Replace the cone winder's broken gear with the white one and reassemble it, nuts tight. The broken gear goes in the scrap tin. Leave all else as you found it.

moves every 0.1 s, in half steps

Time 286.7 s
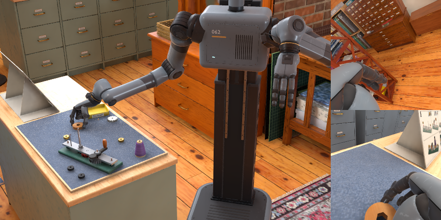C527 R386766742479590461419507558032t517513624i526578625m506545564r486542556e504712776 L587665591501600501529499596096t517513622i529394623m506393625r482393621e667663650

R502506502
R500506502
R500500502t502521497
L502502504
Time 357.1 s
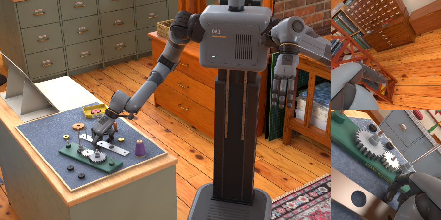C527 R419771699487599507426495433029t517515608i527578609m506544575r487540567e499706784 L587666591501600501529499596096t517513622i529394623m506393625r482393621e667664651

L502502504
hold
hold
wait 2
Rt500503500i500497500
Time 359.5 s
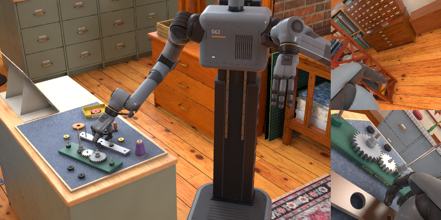C527 R419767699487599507426496433018t517522609i526570609m506544565r487541558e499705785 L587666591501600501529499596096t517513622i529394623m506393625r482393621e667664651

R497422488t504527487m500501498r500501499
R492410479
R487404469
R485402461
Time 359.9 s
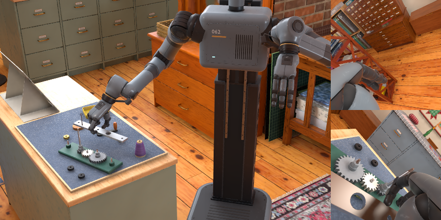C527 R418748694487599507426495433018t516522609i526570609m506545564r487542557e493702785 L587666592501600501529499596096t517513622i529394623m506393625r482393621e667664651

R482406453500498500500
R477424440e419498434
R472448428500498500500e417498418
R472476428500498500500
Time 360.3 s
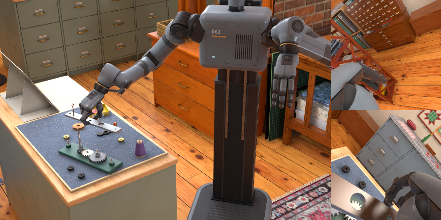C527 R413732683487599507427495432018t516523609i526570609m506545564r487542557e479701776 L587666592501600501529499596096t517513622i529394623m506393625r482393621e667664651

R477498440
R487516467498498500500
R497522488
R502516502
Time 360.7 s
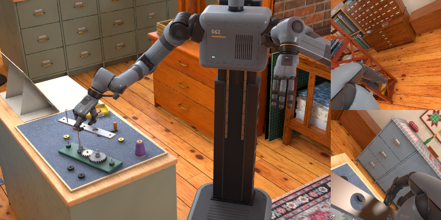C527 R409733671488599507427496431018t516523609i526570609m506545564r487542557e474702768 L587667591501600501529499596096t517513622i529394623m506393625r482393621e667664651

hold
hold
hold
R502514500
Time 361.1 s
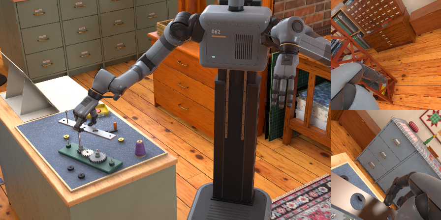C527 R409734671487599506427495431018t516523609i526570609m506545564r487542557e475702768 L587666591501600501529499596096t517513622i529394623m506393625r482393621e667664651

R504528498
R504538500500502500500
R502542502
R502544502
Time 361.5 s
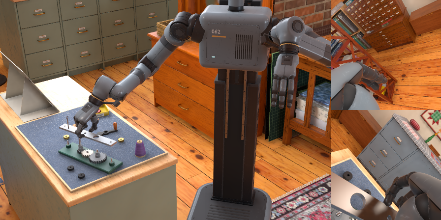C527 R409742671488599507427496432018t516523609i526570609m506545564r487542557e477704767 L587666591501600501529499596096t517513622i529394623m506393625r482393621e667664651

R502544502
R502544502t506527487r500501500
R502544504
R502536504
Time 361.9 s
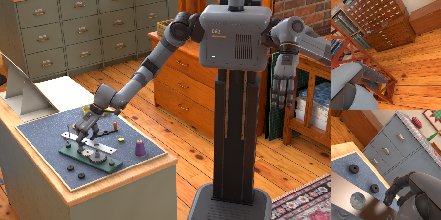C527 R408752671488599507427495432018t516523609i526570609m506545564r486543557e479706766 L587666591501600501529499596096t517513622i529394623m506393625r482393621e667664651

R504528502
R504514502
hold
hold
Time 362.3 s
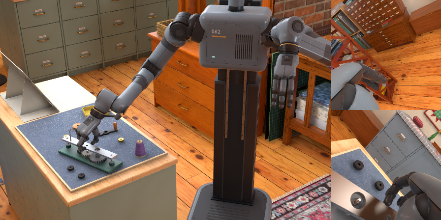C527 R408756671487599507427495432018t517523609i526570609m506545564r486543557e480707765 L587666591501600501529499596096t517513622i529394623m506393625r482393621e667664651

hold
hold
hold
R500498504
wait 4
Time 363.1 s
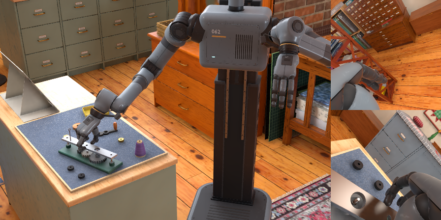C527 R408755671487599507427495432018t517523609i526570609m506545564r486543557e480707765 L587666591501600501529499596096t517513622i529394623m506393625r482393621e667664651

R502500502500502502500
R502504502
R502508502
R502508502
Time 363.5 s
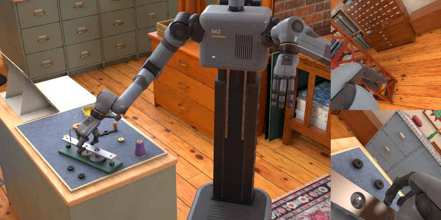C527 R408757671487599507426495433018t517523609i526570609m506545564r486543557e480708765 L587666591501600501529499596096t517513622i529394623m506393625r482393621e667664651

R502506502
R502504502
R504504502
R504506504
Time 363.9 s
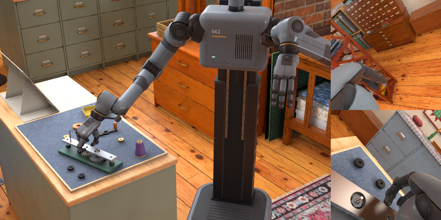C527 R408758671487599507426495433018t517523609i526570609m506545564r486543557e480708765 L587666591501600501529499596096t517513622i529394623m506393625r482393621e667664651

R502508504
R502510504
R502510502
R502510502
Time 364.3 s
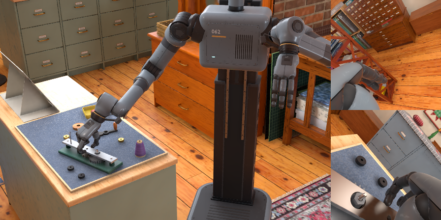C527 R408760671487599507426495433018t517523609i526570609m506545564r486543557e481708764 L587666591501600501529499596096t517513622i529394623m506393625r482393621e667664651

R502508502
R502508502
R502506502
R502504504
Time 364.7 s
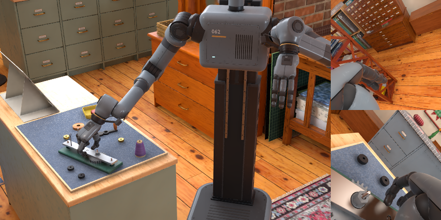C527 R408762671487599507426495433018t517523609i526570609m506545564r486543557e481709764 L587666591501600501529499596096t517513622i529394623m506393625r482393621e667664651

R502502504
R502504504
R502506502
R502498502 L502502504
hold
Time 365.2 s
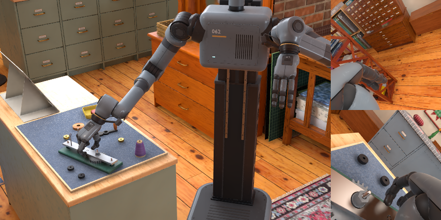C527 R408762671487599507426495433018t517523609i526570609m506545564r486543557e481709764 L587666592501600501529499596096t517513622i529394623m506393625r482393621e667664651

hold
hold
hold
hold
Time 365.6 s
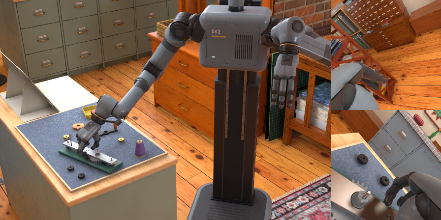C527 R408762671487599507426495433018t517523609i526570609m506545564r486543557e481709764 L587666592501600501529499596096t517513622i529394623m506393625r482393621e667664651

Rt504518493i499483492
Rt501503499i500497499
Rt500499500i500501500
R502500504t500498500i500502500
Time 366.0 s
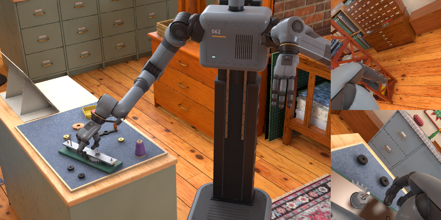C527 R408761671487599507426495433019t517522609i526570610m506545564r486543557e481709764 L587666592501600501529499596096t517513622i529394623m506393625r482393621e667664651

Rt500497500i500503500
Rt500496500i500503500
Rt500493500i501507500m500499503r500499503
Rt500495500m500500506r500499505
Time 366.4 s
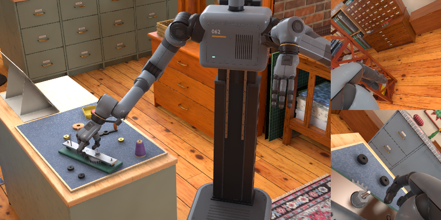C527 R408762671487599507426495433027t517517609i527576610m506544565r487542558e481709764 L587666592501600501529499596096t517513622i529394623m506393625r482393621e667664651

Rm500500506r500499505
Ri500501499m500500506r500499505
Rt500499499m500500505r500499505
Rm500499505r500499504
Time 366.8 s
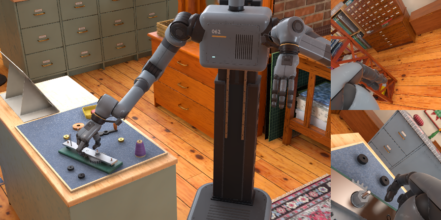C527 R408762671487599507426495433030t517515608i527578609m506544572r487541564e481709764 L587666592501600501529499596096t517513622i529394623m506393625r482393621e667664651

Rr500499503
hold
hold
R502484502
R500466502
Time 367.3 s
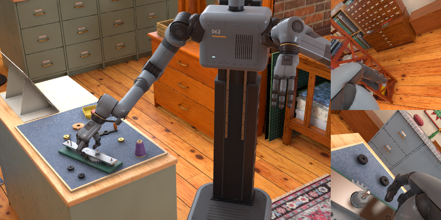C527 R408760671487599507426495433030t517515608i527578609m506544575r487540567e481708764 L587666592501600501529499596096t517513622i529394623m506393625r482393621e667664651

R500448502
R502434504
R502422504
R502416502
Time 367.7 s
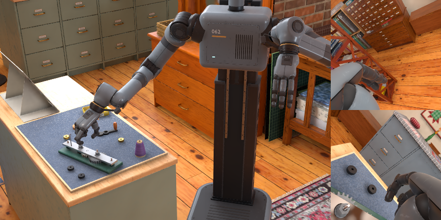C527 R408746671486599507426494433030t517515608i527578609m506544575r487540567e479706766 L587666592501600501529499596096t517513622i529394623m506393625r482393621e667664651

R502422502
R502432502
R502450502
R500468502
